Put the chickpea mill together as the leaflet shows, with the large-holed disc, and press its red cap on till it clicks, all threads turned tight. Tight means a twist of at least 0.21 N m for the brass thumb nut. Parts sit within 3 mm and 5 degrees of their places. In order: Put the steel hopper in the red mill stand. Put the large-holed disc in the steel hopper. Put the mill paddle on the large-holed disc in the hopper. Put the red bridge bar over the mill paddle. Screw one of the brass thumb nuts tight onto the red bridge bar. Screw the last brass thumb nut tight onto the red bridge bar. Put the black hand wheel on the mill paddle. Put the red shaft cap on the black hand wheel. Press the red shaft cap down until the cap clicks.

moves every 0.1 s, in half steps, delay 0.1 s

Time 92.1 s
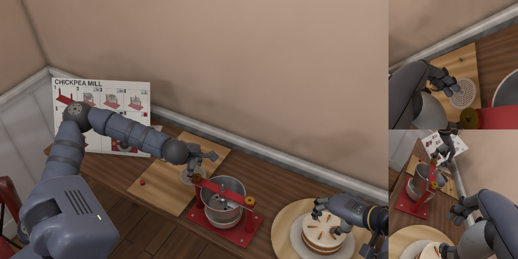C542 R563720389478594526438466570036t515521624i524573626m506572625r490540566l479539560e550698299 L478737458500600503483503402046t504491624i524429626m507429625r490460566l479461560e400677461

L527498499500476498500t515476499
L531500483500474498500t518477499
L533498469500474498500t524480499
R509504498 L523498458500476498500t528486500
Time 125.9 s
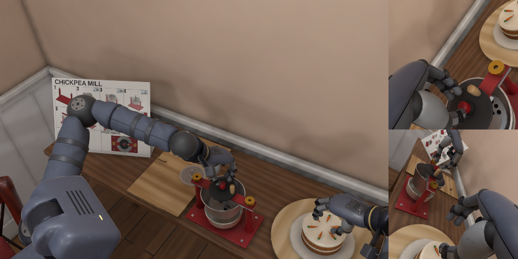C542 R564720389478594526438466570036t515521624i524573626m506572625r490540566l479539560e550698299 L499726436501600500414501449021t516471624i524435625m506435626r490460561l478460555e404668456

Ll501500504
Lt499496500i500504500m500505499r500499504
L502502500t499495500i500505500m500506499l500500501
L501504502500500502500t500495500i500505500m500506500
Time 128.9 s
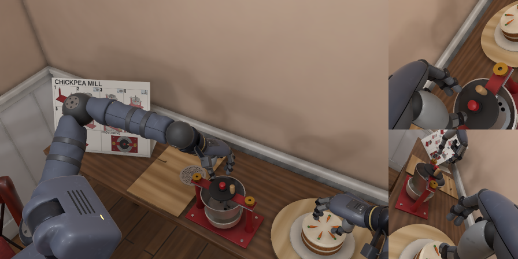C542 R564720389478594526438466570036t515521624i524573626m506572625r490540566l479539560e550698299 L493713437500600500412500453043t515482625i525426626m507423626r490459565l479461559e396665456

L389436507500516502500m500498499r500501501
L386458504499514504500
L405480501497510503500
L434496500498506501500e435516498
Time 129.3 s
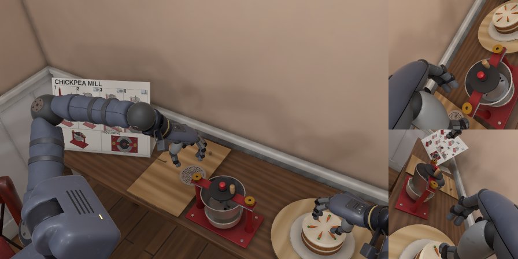C542 R564720390478594526438466570036t515521624i524573626m506572625r490540566l479539560e550698299 L470703437499600499408499462050t515486624i523421625m506421625r490460566l479461560e374668457

L469504500500504502500
L492504500
hold
hold
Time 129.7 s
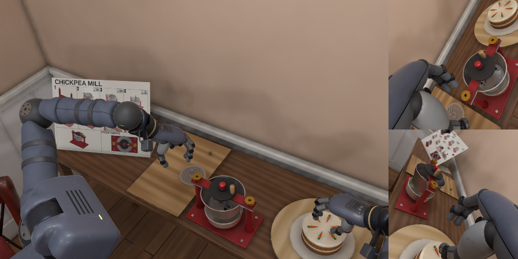C542 R564720389478594526438466570036t515521624i524573626m506572625r490540566l479539560e550698299 L466704437498600499407498463050t515486624i523421625m506421625r490460566l479461560e369668456

hold
hold
hold
L500500500
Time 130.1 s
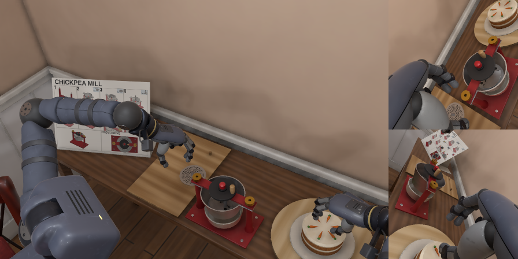C542 R564720389478594526438466570036t515521624i524573626m506572625r490540566l479539560e550698299 L466704437498600499407498463050t515486624i523421625m506421625r490460566l479461560e370668456

hold
hold
hold
hold
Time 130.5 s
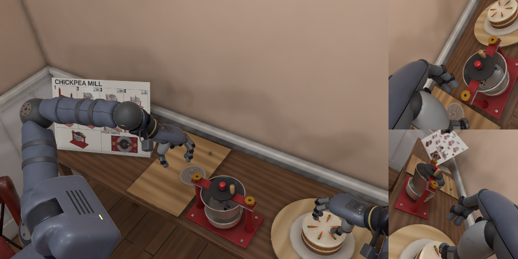C542 R564720389478594526438466570036t515521624i524573626m506572625r490540566l479539560e550698299 L466704437498600499407498463050t515486624i523421625m506421625r490460566l479461560e370668456

done
